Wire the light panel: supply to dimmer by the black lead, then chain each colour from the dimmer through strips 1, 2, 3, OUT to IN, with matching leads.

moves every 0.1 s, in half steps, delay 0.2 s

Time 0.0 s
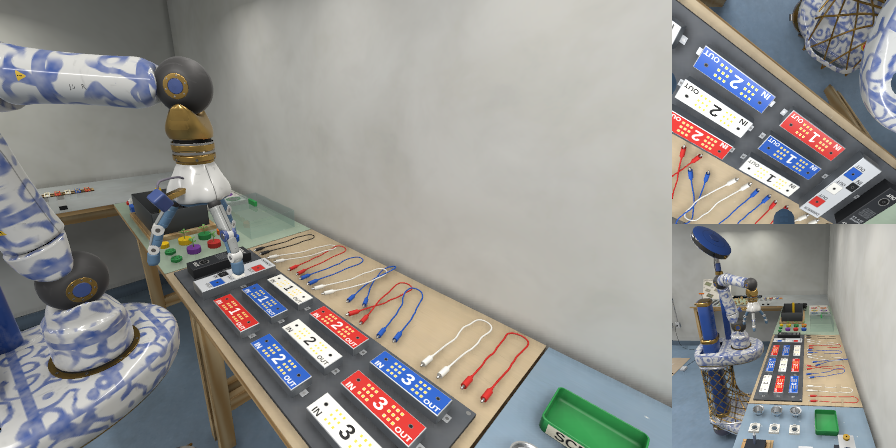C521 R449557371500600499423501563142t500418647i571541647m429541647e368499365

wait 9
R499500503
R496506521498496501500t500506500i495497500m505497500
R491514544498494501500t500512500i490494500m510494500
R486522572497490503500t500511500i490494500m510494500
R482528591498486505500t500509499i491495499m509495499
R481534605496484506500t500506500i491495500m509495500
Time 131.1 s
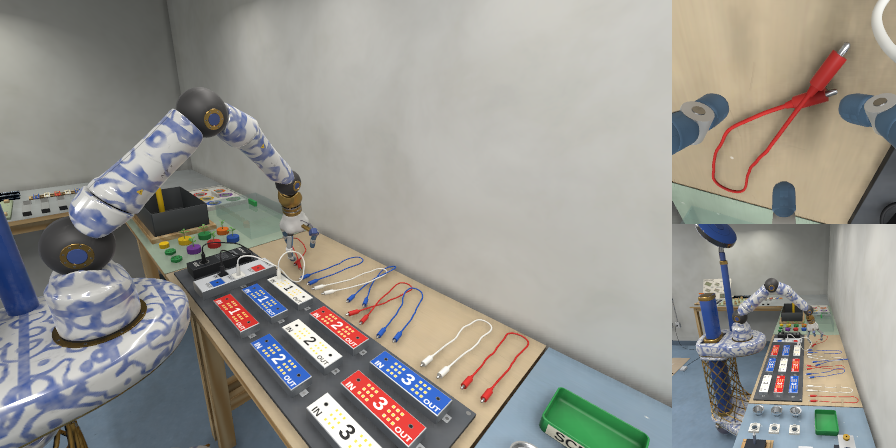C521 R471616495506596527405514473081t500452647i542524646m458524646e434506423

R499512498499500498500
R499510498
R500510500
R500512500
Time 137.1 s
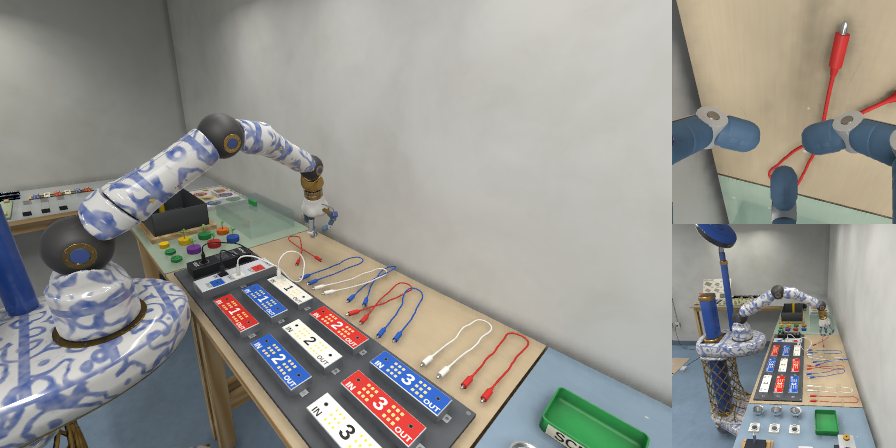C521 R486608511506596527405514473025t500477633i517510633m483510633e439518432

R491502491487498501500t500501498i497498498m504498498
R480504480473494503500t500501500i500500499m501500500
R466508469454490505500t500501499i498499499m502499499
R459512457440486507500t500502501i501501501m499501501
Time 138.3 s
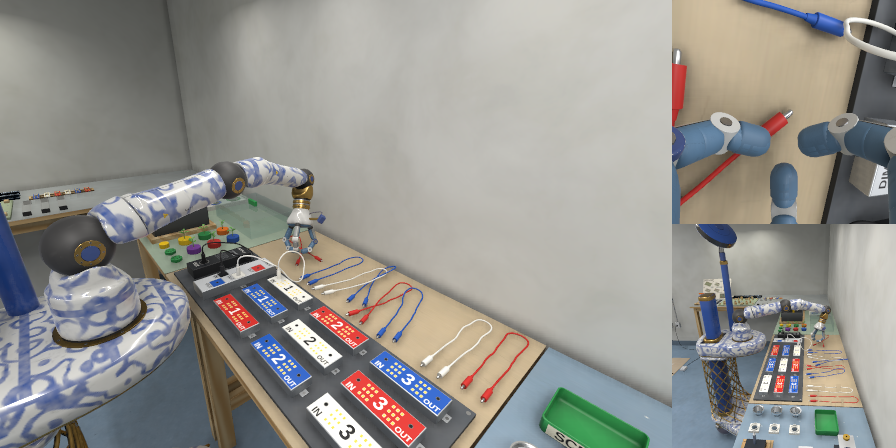C521 R471622493496588453411476462021t500482633i516509633m484509633e431550455

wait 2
R500502500
R502506499
R503510501
R502510499
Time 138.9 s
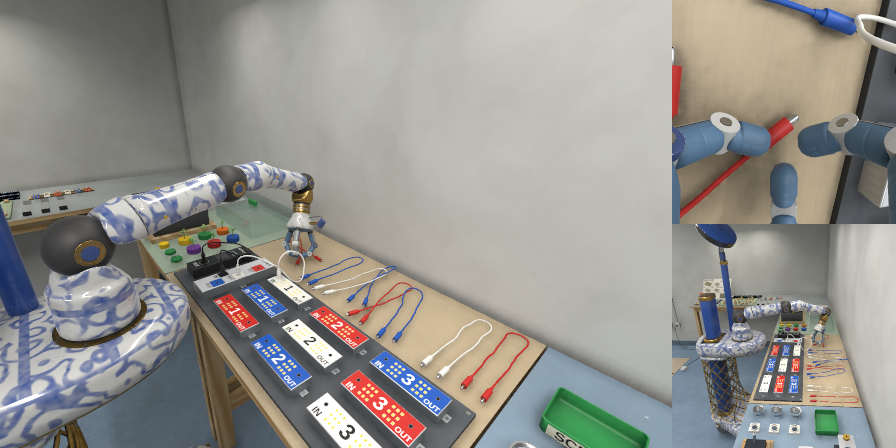C521 R471623493496588453411476462021t500482633i516509633m484509633e431551455

R502512499
R502510499
R502510499
R500510500
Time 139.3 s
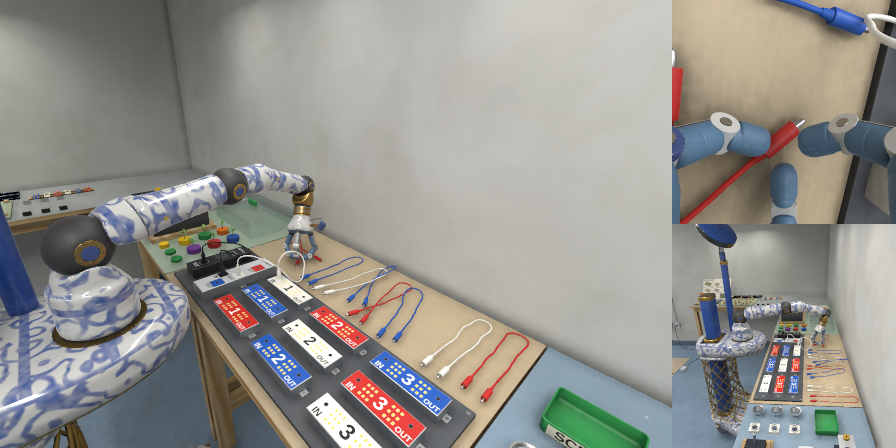C521 R472626493496588453411476462021t500482633i516509633m484509633e432554455

R500510500
R500510500
R500510500
R500498500t500499500
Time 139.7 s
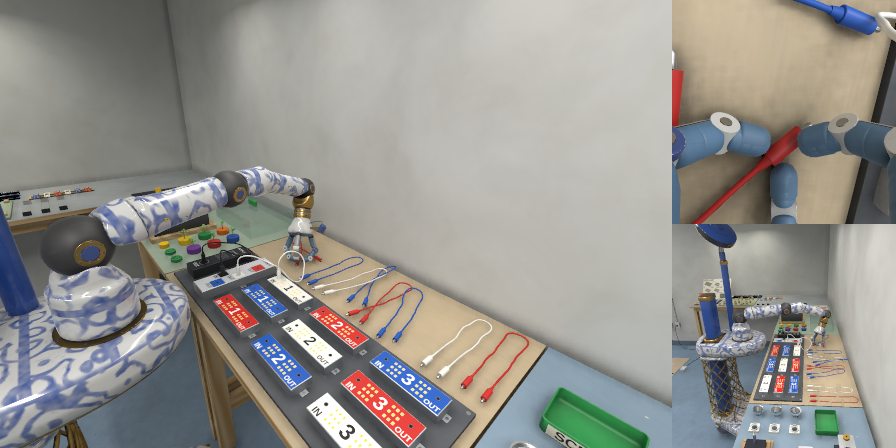C521 R472628493496588453411476462021t500482633i516509633m484509633e432555455

hold
hold
R499500498
hold
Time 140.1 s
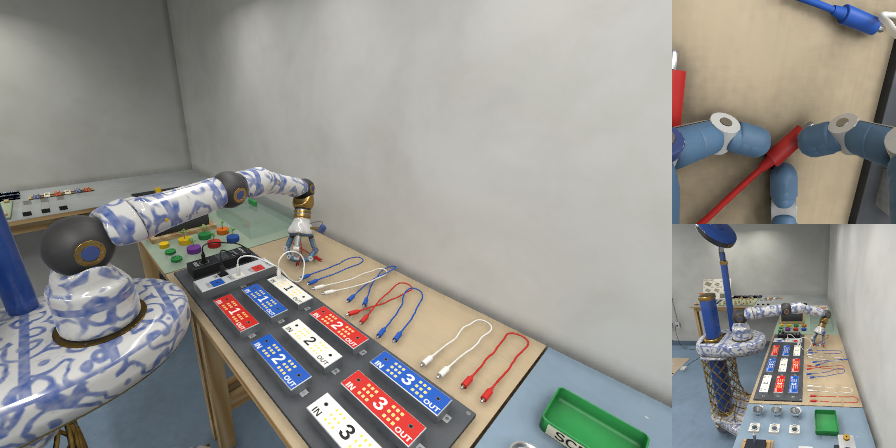C521 R472628493496588453411476462021t500481632i516509633m484509632e432555455

hold
R500506500
R500512500
R498512501
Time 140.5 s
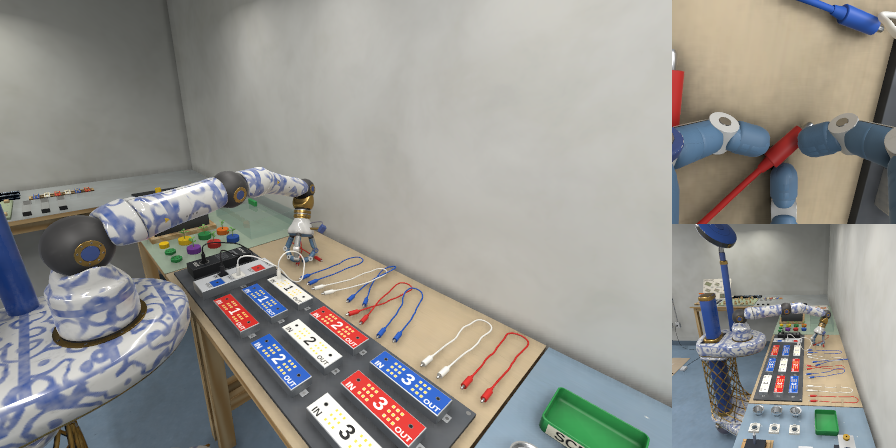C521 R472628493496588453411476462021t500481632i516509633m484509632e432555455

R498512501500500500500
Rt500499502m499500501
Rt500498502
Rt500501502i498499500m501498501
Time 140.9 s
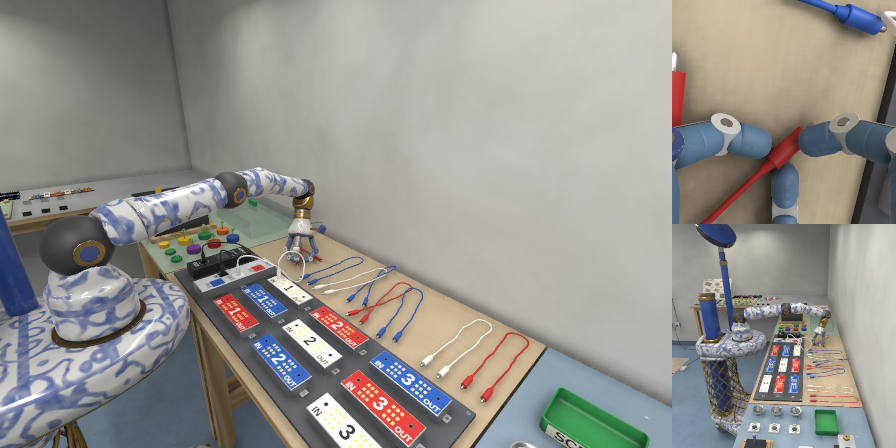C521 R472628493497589454410478462020t500483631i517510632m485510632e432555455

R497512499t500503502i496498501m503497501
R497514499t500504501i496498500
Rt500504501m499500500
R499516498t500503500i495498500m498500500
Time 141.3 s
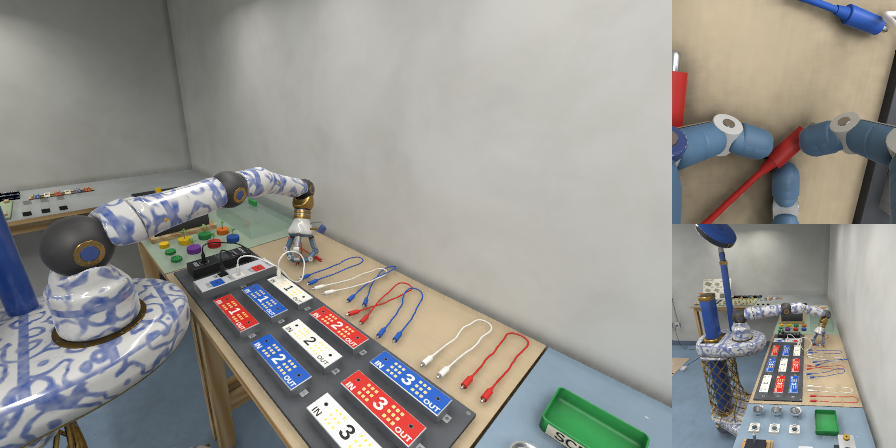C521 R472628493497589454410478462017t500485632i517509633m487509632e432555455

Rt500499500
hold
hold
Rt500498501
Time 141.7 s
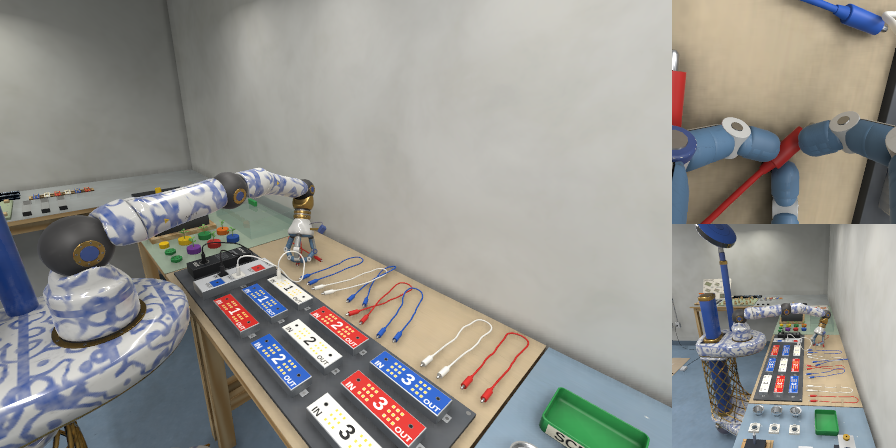C521 R472628493497588453410477462016t500487632i517509632m486508631e432556455

Ri500501501
Rt500501500i496499499m502498499
Rt500504498i493497497m505496497
Rt500505497i490495495m508495495
R497516499i492495496
Ri496497499m507494495
Rt500505498i497498501m507494496
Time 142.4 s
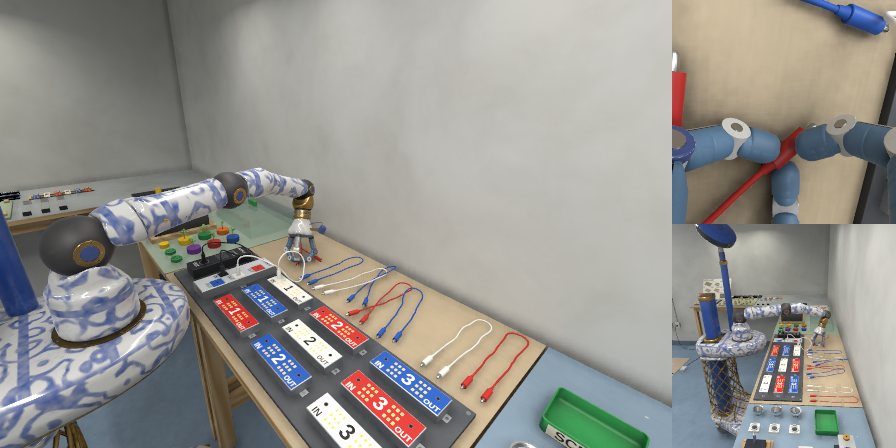C521 R472629493497589454410478462011t500489631i512507628m488509631e432555455

hold
hold
hold
R497504497
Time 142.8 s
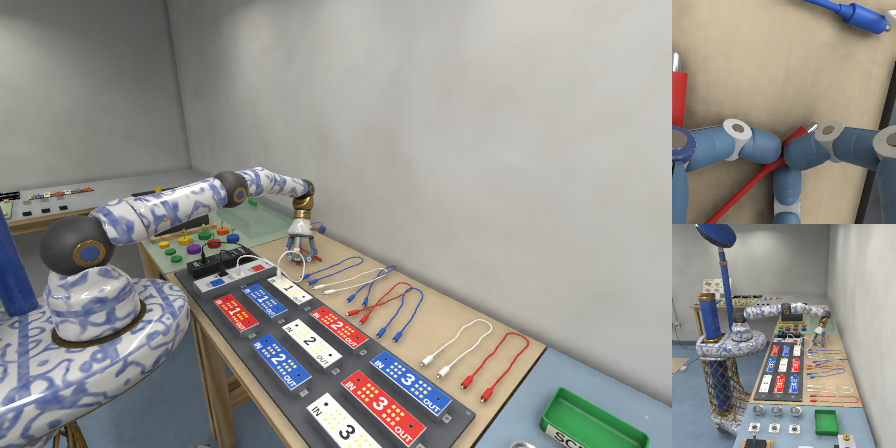C521 R472629493497589454410478462007t500489631i507504626m489509631e432555455

R497492497t500504498i501501503m505494496
R497482499498500501500
R499472498t500503498i503502503m504495497
R500468500t500502498i503502503m502496498
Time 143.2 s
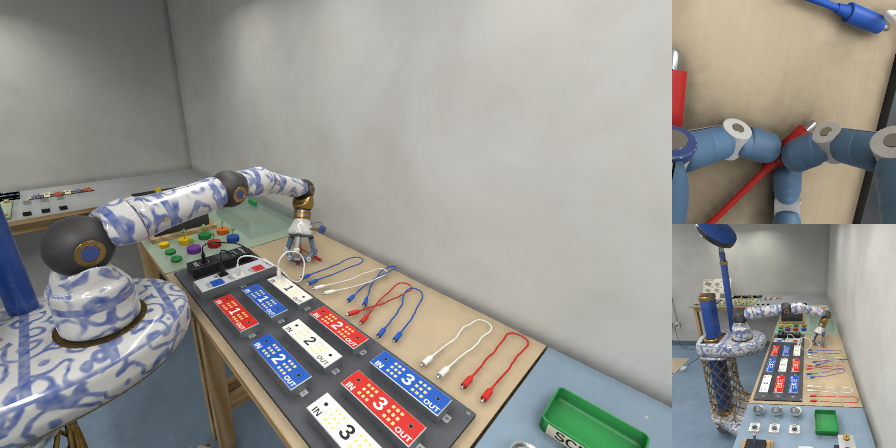C521 R472628493497589454410477462007t500489632i507504627m489509632e432553455

R500470500
R500482500i501500501m502497498
hold
hold
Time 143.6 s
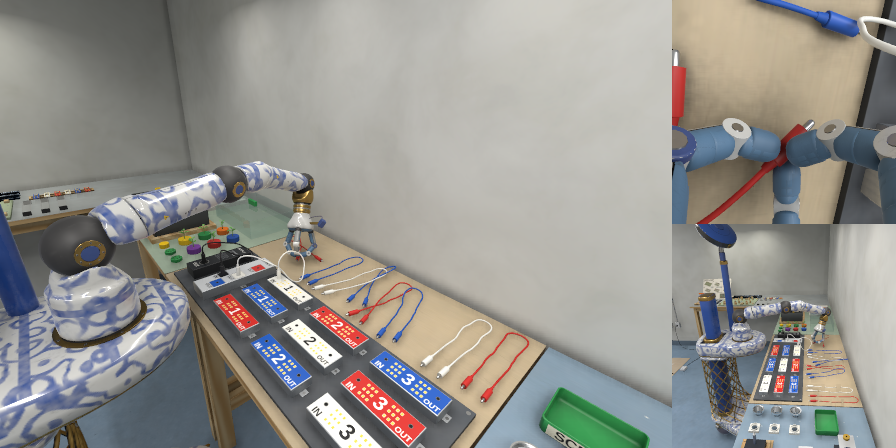C521 R472622493497588454410477462009t500488632i510506629m488508632e431550455

hold
R503474497508504494500
R506444495518510487500
R508408490530516480500t500502499i499499499m502498499
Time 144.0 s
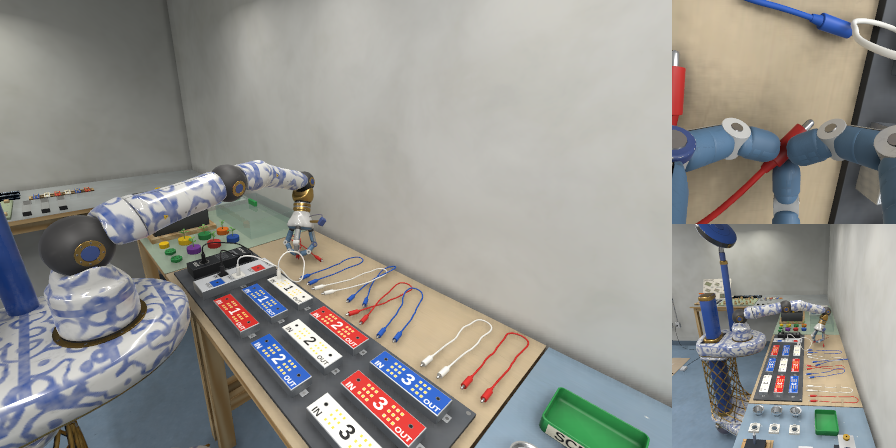C521 R472620493498589455410479463009t500488632i510505629m488509632e431546454

R512388488539520474500t500503498i498499498m503498498
R514372487547524472500i498498498m504498498
R515368484549524473500i499499499m503498498
R515366484550526475500t500502499i501500501m502498499
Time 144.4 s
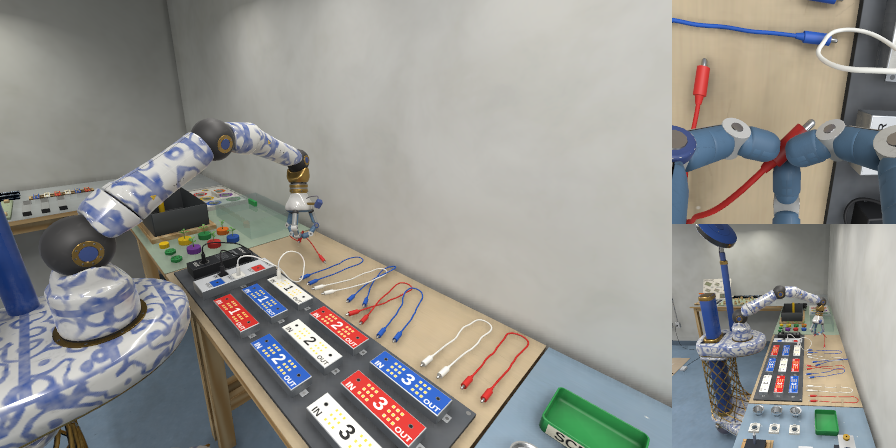C521 R475599491509597479404504473008t500488632i509505627m489509632e427514439

R518368485552526479500i501501501m501498499
R518368485553526481500t500503499i500500501m502497499
R521368484554524482500
R521368484555524486500
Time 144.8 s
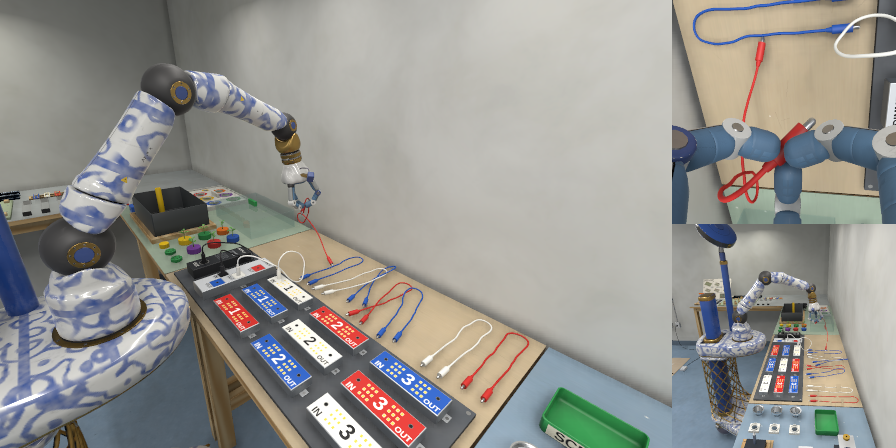C521 R479572489525596513403526497008t500489632i509504627m489509632e416491418

R522368486554522489500i499500500m503497498
R517368488544516491500t500503498
R510376493530510493500
R504390498516504497500
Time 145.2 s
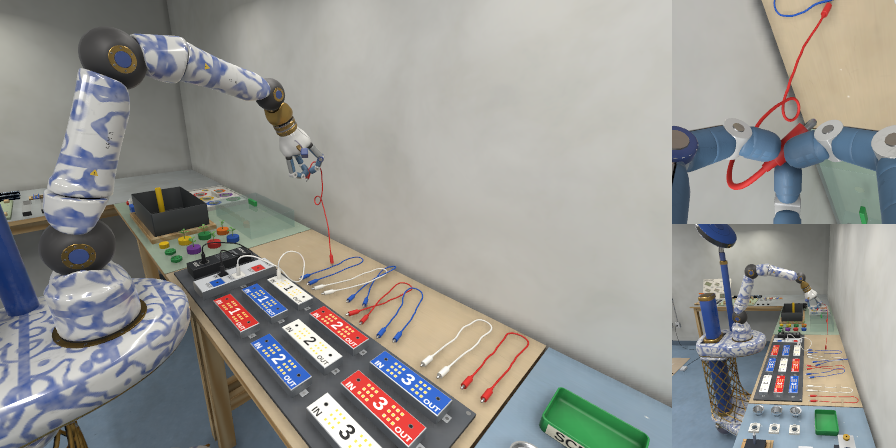C521 R483544487537583542407531522008t500489633i508504628m489509633e404482402

R496406502t500504498i499499500m504496498
R486428504i498499499m504496497
R476442506t500505497m505495496
R464460507i498499499
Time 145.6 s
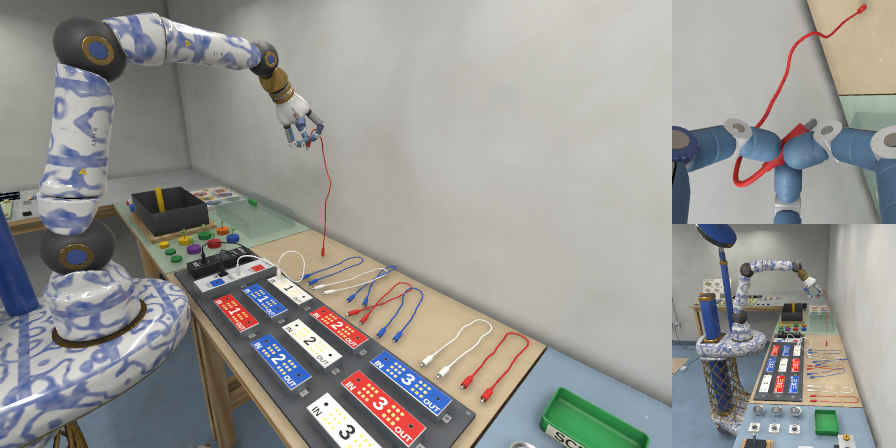C521 R482524487539579547408530526006t500489633i507504627m489510633e401481400

R453474508t500505497m505495496
R445488509i500500501m504495497
R443496510t500504498i501500502m503495498
R441500511
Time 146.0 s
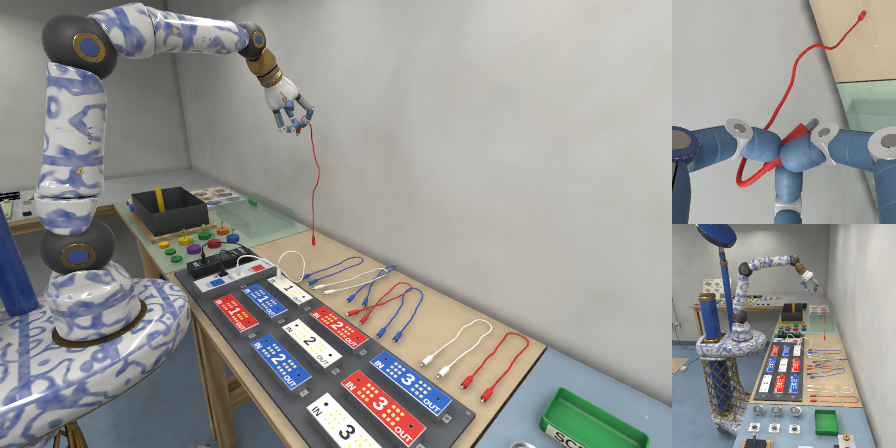C521 R473517489539579547408531526005t500490633i506504626m489510633e396480398

R441502511
R445512509
R451522509
R461536506498504501500
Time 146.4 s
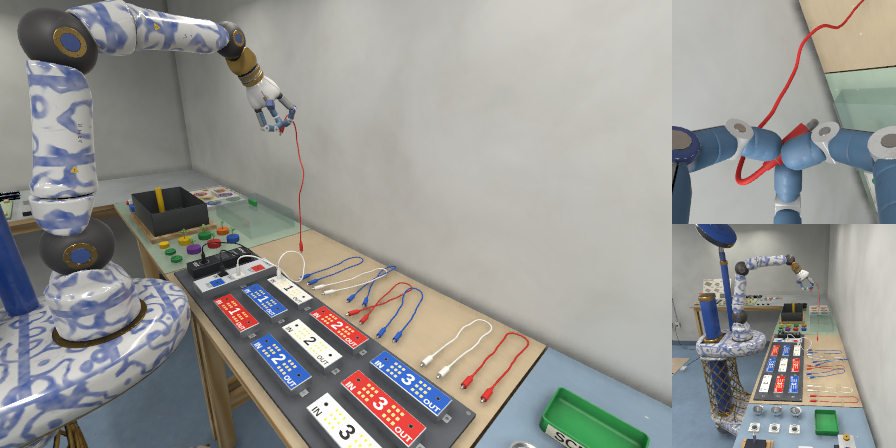C521 R460519491540579547408531526006t500489633i507504627m489510634e391479395

R471550504498510501500
R481566497500522500500
R487576491501534497500
R486578484500546500500
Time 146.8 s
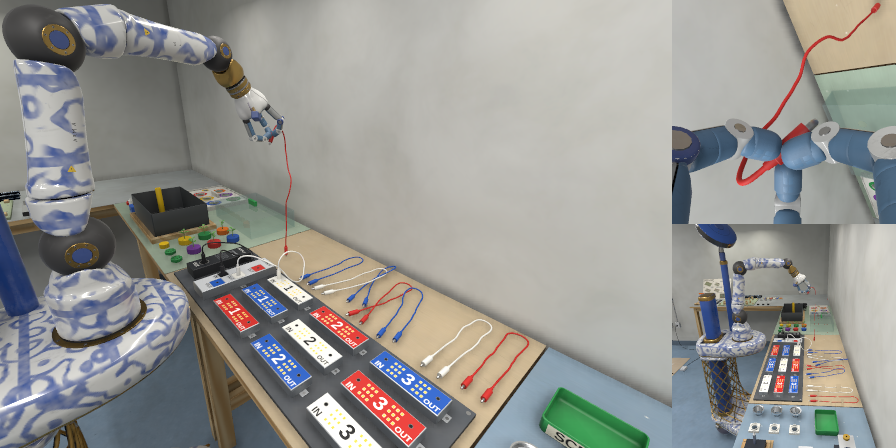C521 R455529492543579544411531533006t500489633i507504628m489510634e388479394

R487576477498556505500t500505497i499500500m505494496
R487570471497560508500t500505496i499500499
R486562465497562508500m506494495
R484560464496564506500
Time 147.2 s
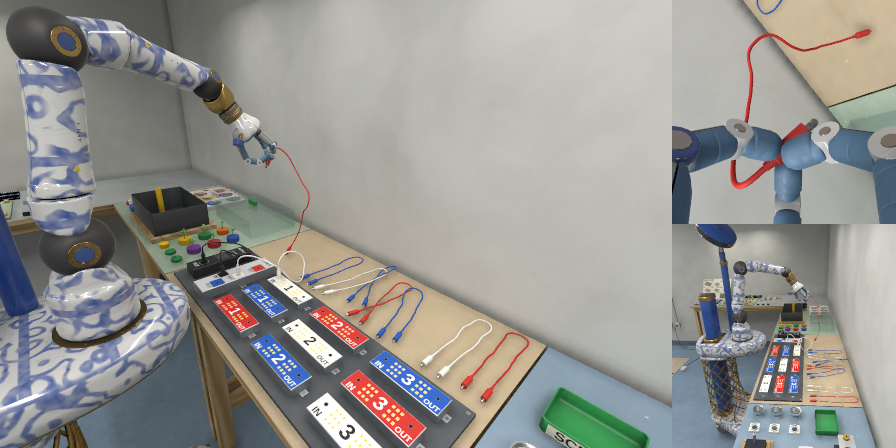C521 R453544487554580525428529563005t500490633i506504627m489509633e389479397

R484560465496564502500
R487562466497562497500
R486560465497562493500
R485560463500560489500
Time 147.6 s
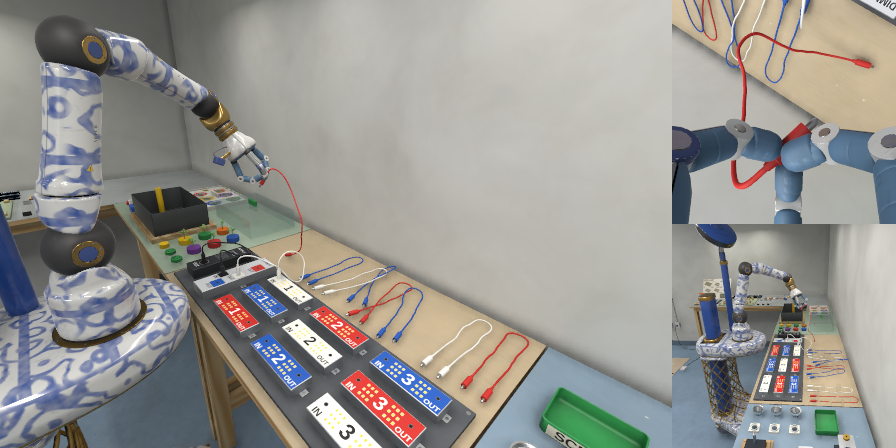C521 R450557479559581499461529587005t500490633i506504627m490510633e394481405

R485562463500560485500
R482564455500558480500
R479566444500556480500
R472566423501544487500m505493495
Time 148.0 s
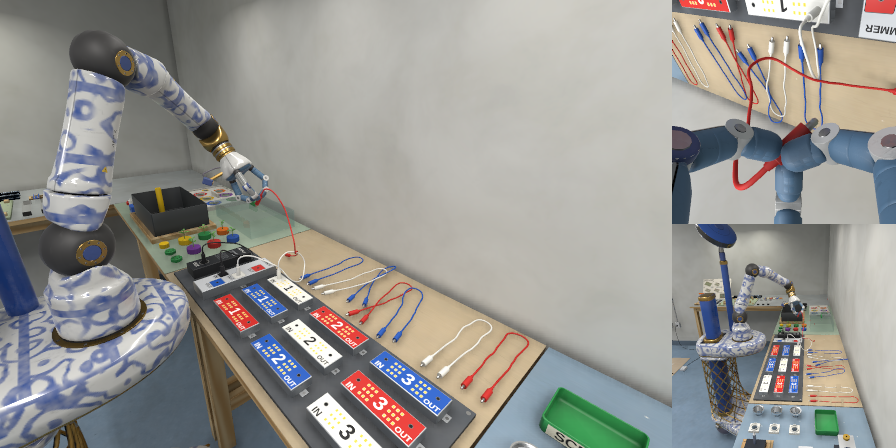C521 R447570470561575473504531595005t500490633i506504627m490510633e398485416

R465564402502532495500
R460562391501524497500
R460562391500524500500
R461566395500522500500
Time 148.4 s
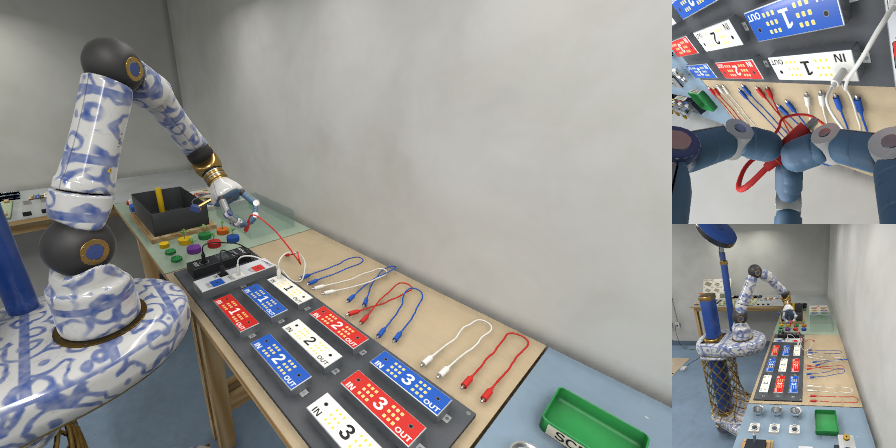C521 R439585448557570458532528591005t500490633i506504627m490510633e397485416

R466572401500520500500
R473584426500514500500i500499501m504492495
R483592457
R492580482
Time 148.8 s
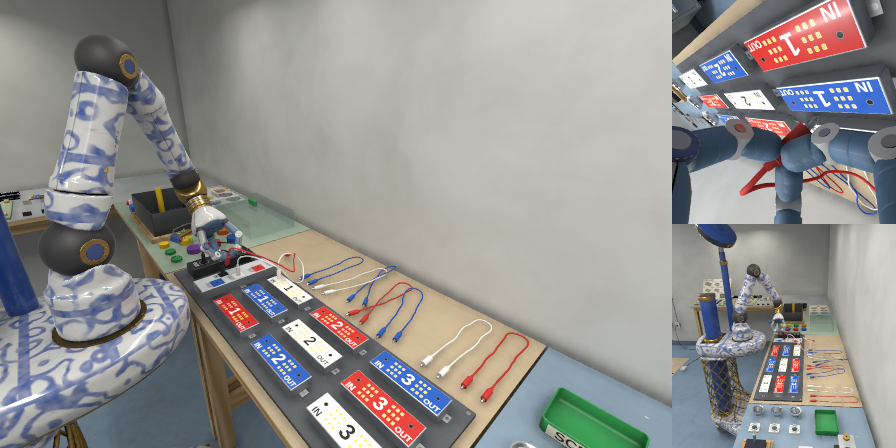C521 R433599431553570452542528587005t500490633i506504627m490510633e397486419

R497558493
R499530498
hold
Rt500504497i502501502m503494497
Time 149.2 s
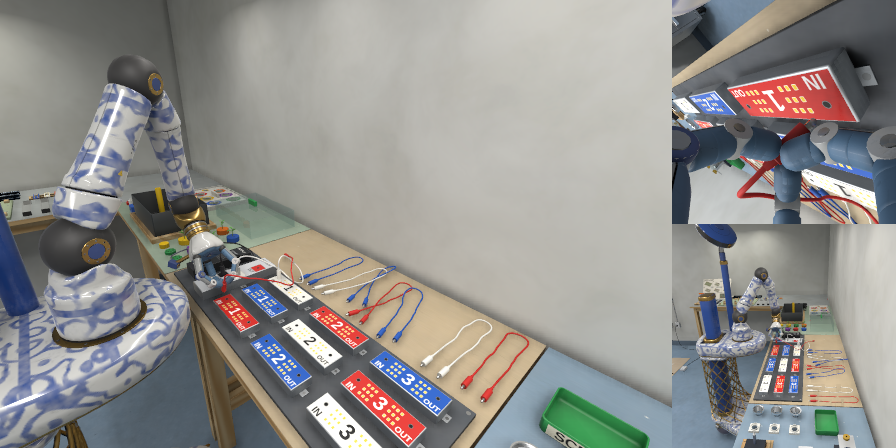C521 R432612429552570451542528586005t500489633i506503627m489509633e401492429

hold
R500500500500502500500
R501506497503510497500t500505497
R502514495504516494500
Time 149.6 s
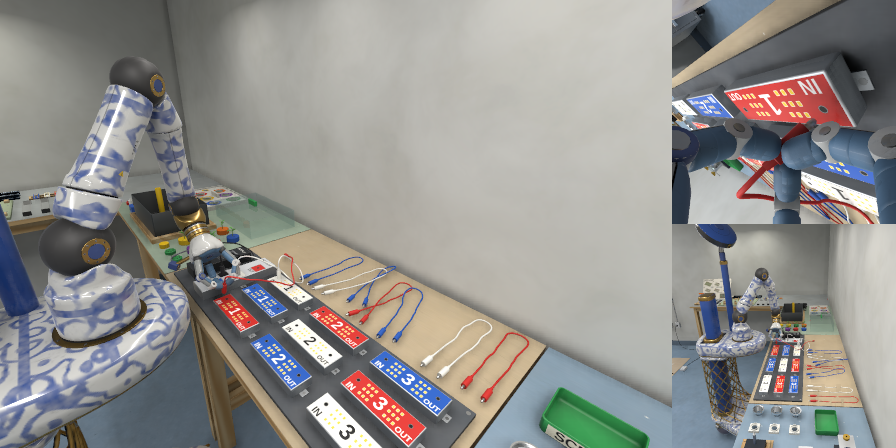C521 R432612429552571452543528586006t500489633i507504628m489509633e401492429

R503514497503514497500
R503510501
R504508500
R506508499
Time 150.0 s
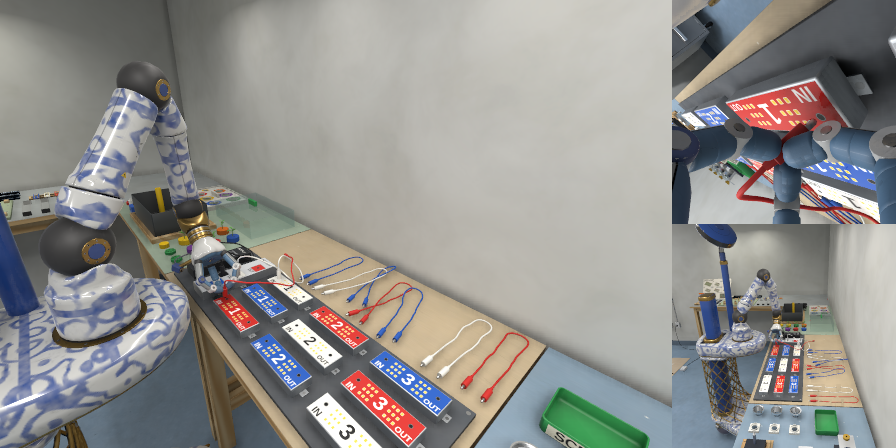C521 R432615428549570449550525583007t500489633i508504628m489509633e403494432

R508506499
R506504499
R502504499505500502500
R500506500509500505500
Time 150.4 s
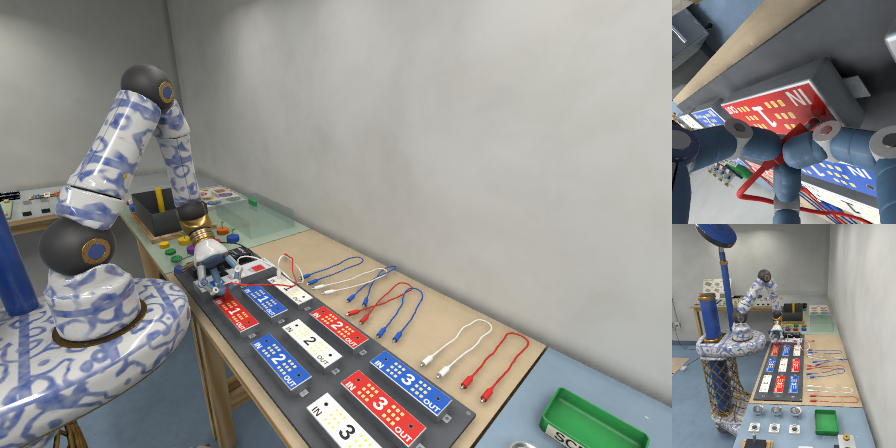C521 R433616428549571449550525583007t500489634i507504628m489509633e404495433

R498506501510500508500
R499504503513500509500t500506496i499500500m505494496
R499504503510500507500i499499500
R499502503t500506495m507495495
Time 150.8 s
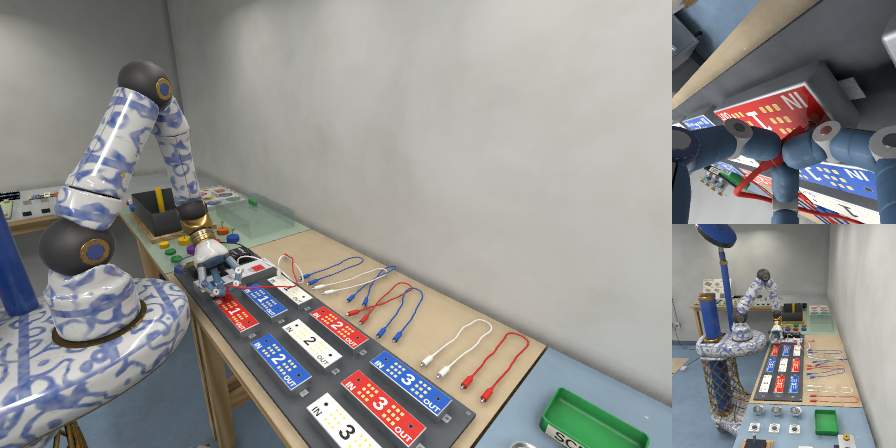C521 R433617428545576454549522584007t500489634i507504628m488508634e404493429

Ri500500501
Ri501501502
Rt500507495
Rt500508494i500501501m508494494
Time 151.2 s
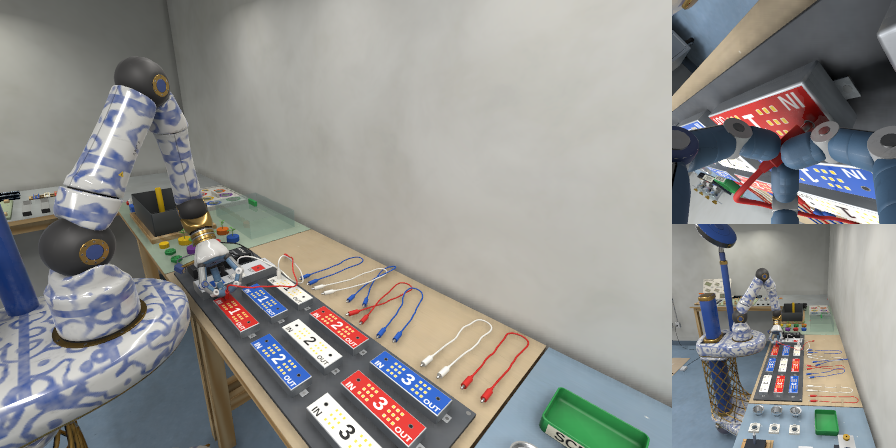C521 R433617428545577455549521585006t500489633i507503628m488508633e404492428

R496502506503500501500i499500500m509494493
R492502510503500503500t500509494m510494493
R489502514504500505500i499499501m509493493
R490502516506498504500
R493504510
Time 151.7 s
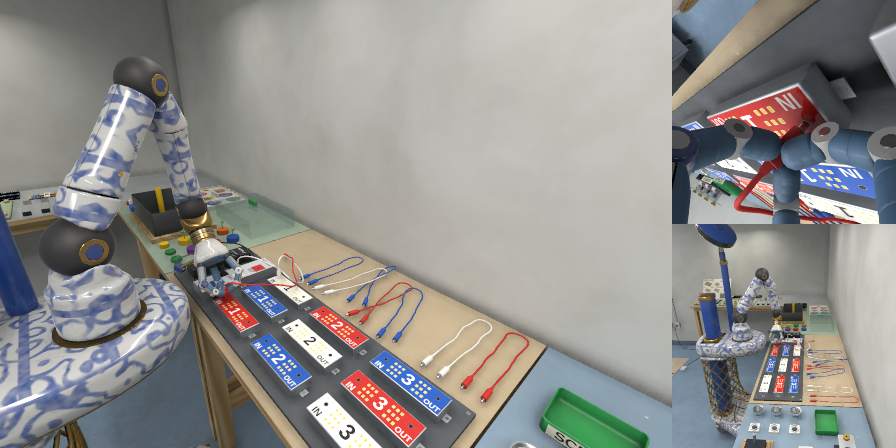C521 R432617429544579456549520585006t500489633i506504628m489509633e404492427

R497506503
R500506500
R502506499
hold
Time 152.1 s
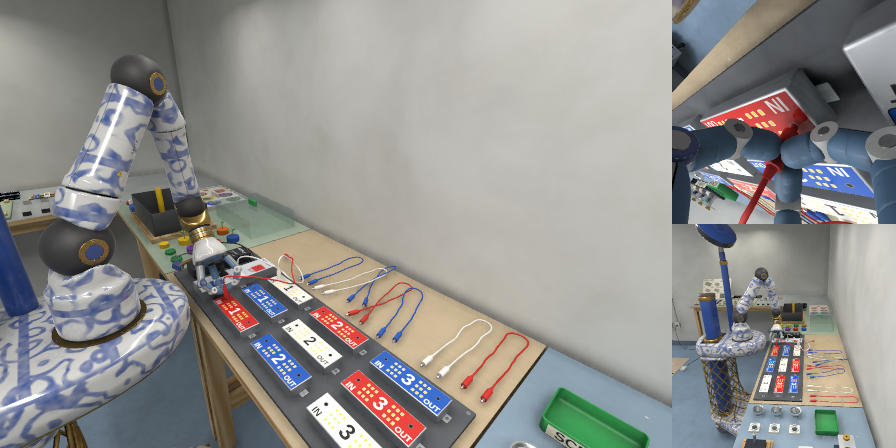C521 R431617431543580458548519586006t500489633i506503629m489510633e403492427

hold
hold
hold
R501500502t500507495i499500500m506493495
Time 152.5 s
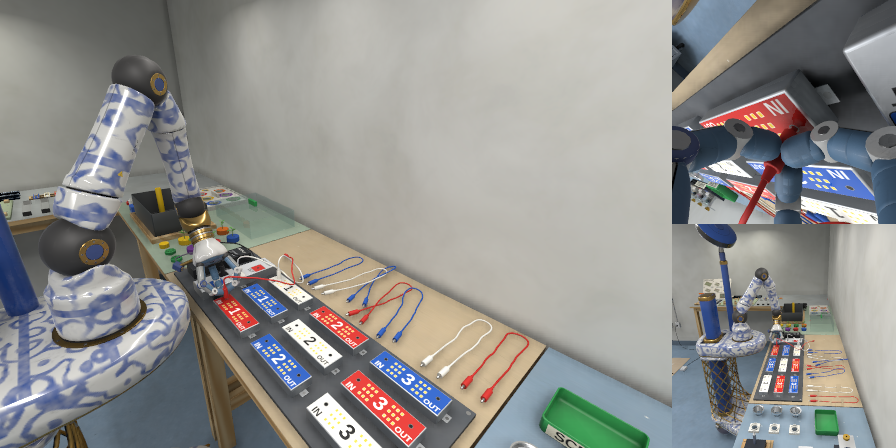C521 R431618431543580458548519586006t500489633i507503629m489510633e403492427

R501498502502502504500t500502498m502497498
R502488499512510526500t500499500i501500500m499500500
R504478498525516546500t500498500i501501500m499501500
R507476497542510549500t500498500i502501500m498501500
R507480497552504542500t500497500i503502500m498501500
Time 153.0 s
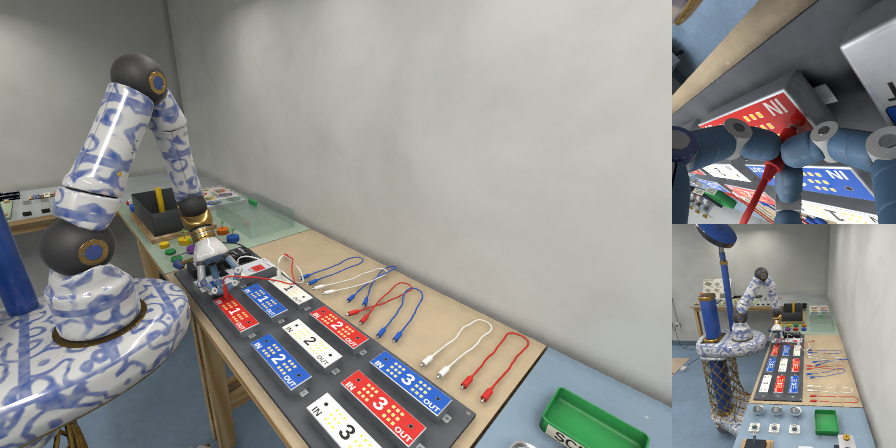C521 R431616431532586461550520585007t500488633i507503629m489510633e406488418

R506486495552500533500t500493500i507504502m494502500
R506492495545500526500t500504499i501501503m502495499
R507496497528500514500i499500503
hold
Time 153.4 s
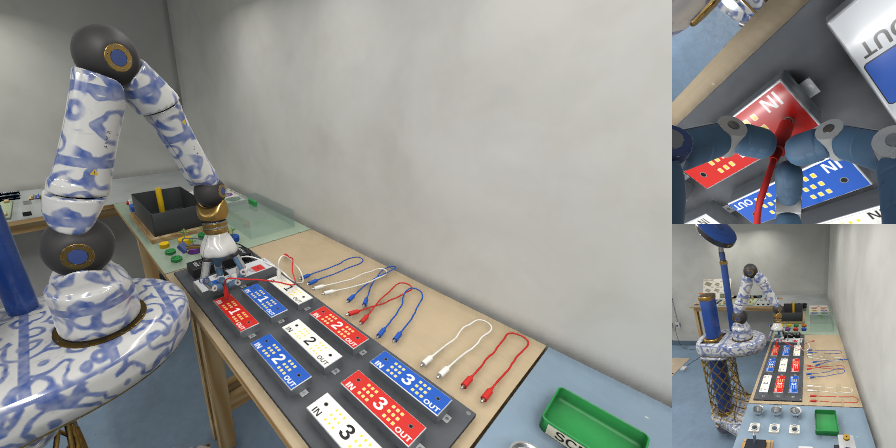C521 R431613430504600492548505588016t500483633i511506630m485512633e404482399

Rt500505500i496498501m504497500
Rt500505500i496498500m504497500
Rt500499500i496498500m500499500
Ri495497500m499500500
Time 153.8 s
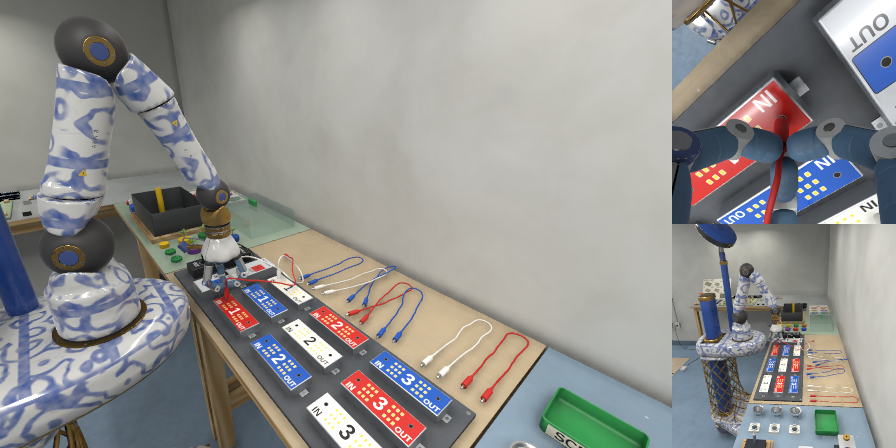C521 R432613430500600500548500588005t500491633i508505633m490507633e404481397

Rt500499499
Ri495497500
Rt500502499i498499498m502499499
Rt500504497i495497495m506496496
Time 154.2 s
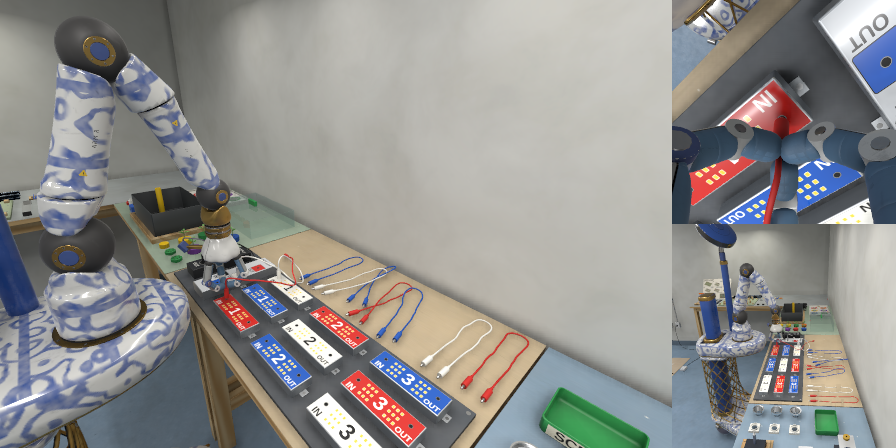C521 R432613430500600500548500588003t500490633i504502633m489507633e404481397

Rt500506496i494496493m508495494
Rt500507496i492495493m509494494
Rt500508495i491495492m510494493
hold
R500506500
R499512503
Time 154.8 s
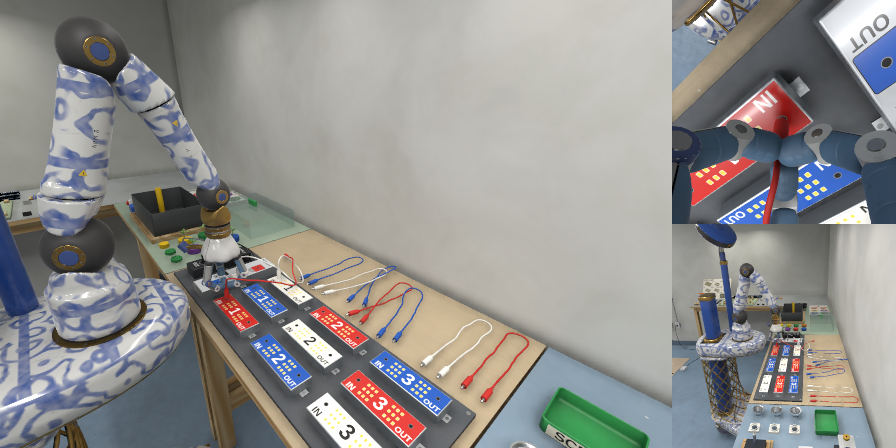C521 R432613430500600500548500588001t500490633i503502633m489507633e404481397

R498518501i491494492m511493492
R498524501t500509494i489493491m512492491
R500528500t500510493i489493490m514492489
R500530500t500511494i488492490m515491489
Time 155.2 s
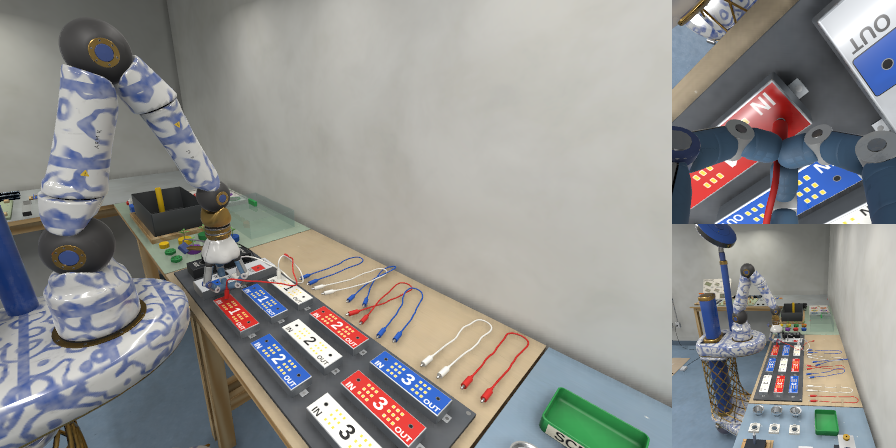C521 R432615431501600500548500588002t500490632i503503631m488507633e405482399

R502528499
R501528497
R504528498
hold
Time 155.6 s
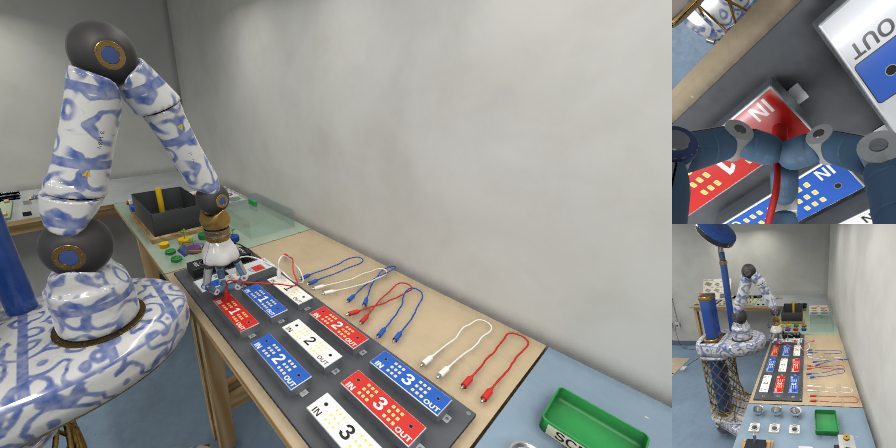C521 R431616431501600500548500588000t500492630i503503630m490506630e407482400

hold
hold
R505520496t500506498i490494494m510493495
R507514497t500499501i499499499m503498499
R507512497t500490503i510505502m495502502
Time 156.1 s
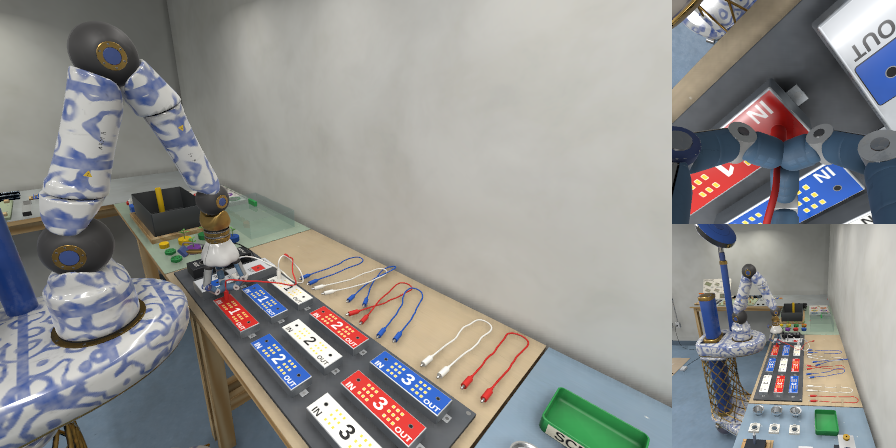C521 R431616431501600500548500588000t500492629i503503629m491506629e407483400

R505508498t500488504i514508504m491504504
Rt500487506i515509505m490505505
R503502497t500486506i509505503m488507506
R502500495t500485508m486508507
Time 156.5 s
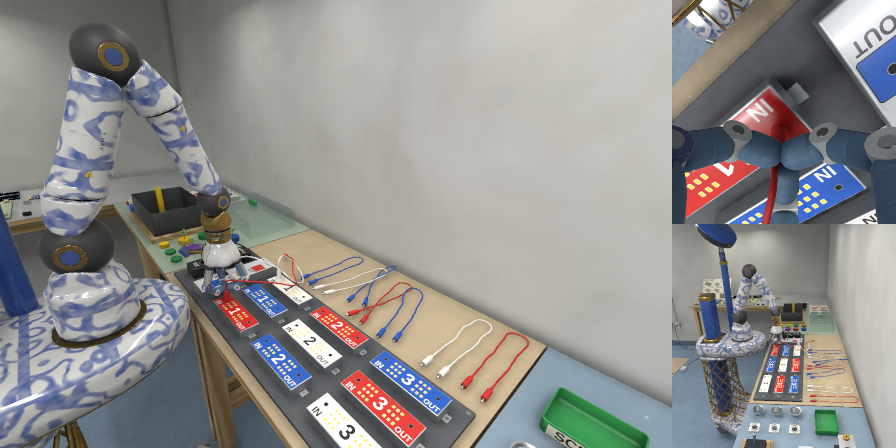C521 R432617431501600500548500588008t500489627i512507631m491505628e407483400

R503494497i499499500m487508508
R497480503t500500501m495503503
R493464510t500506498m503498499
R490454516m505497498
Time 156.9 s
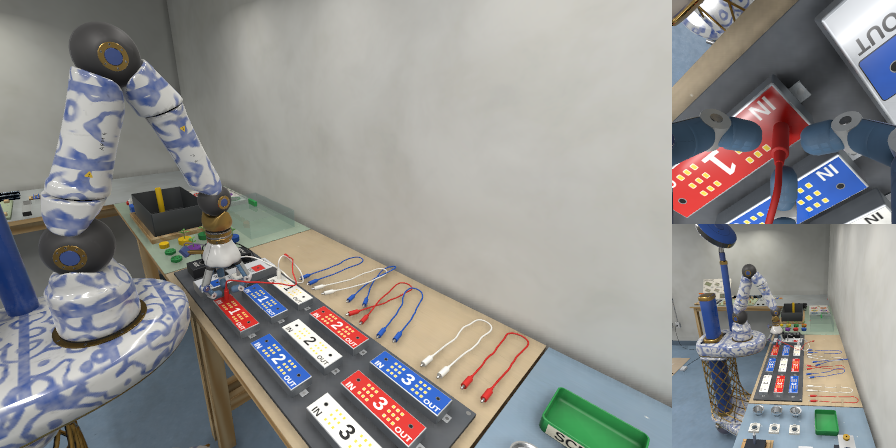C521 R432616431500600500548500588031t500474635i517510633m479512635e406482399

R488448523
R486442526
R483438525t500501500
R489446518501500502500
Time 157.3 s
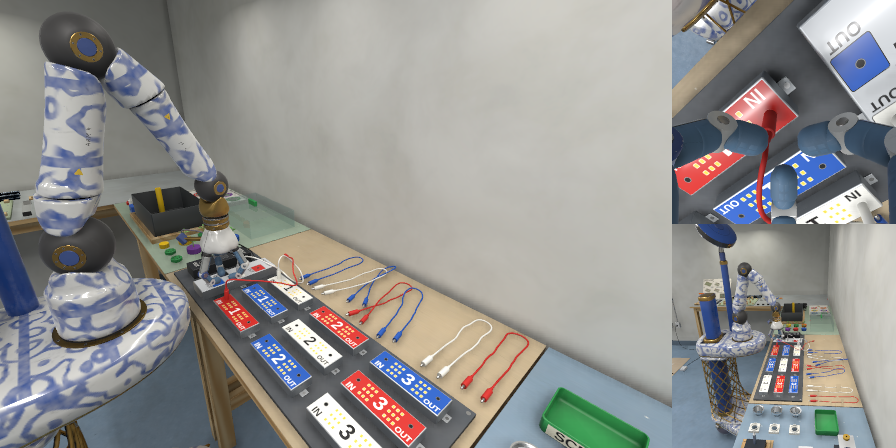C521 R430606434501600500548500588022t500480633i516509633m483510633e395479395

R496462511
R499480503
hold
hold
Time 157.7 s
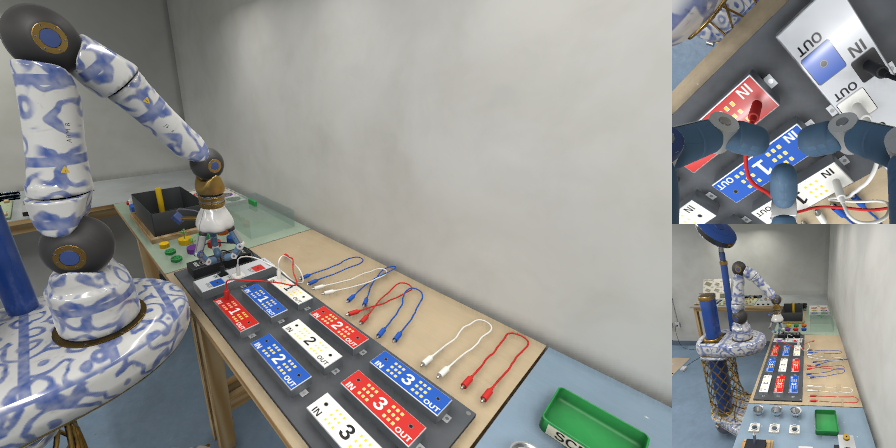C521 R428596438500600500548500588022t500481633i516509633m483510633e387478392

hold
R513500523503502503500
R523498547509504505500
R536496574514506507500
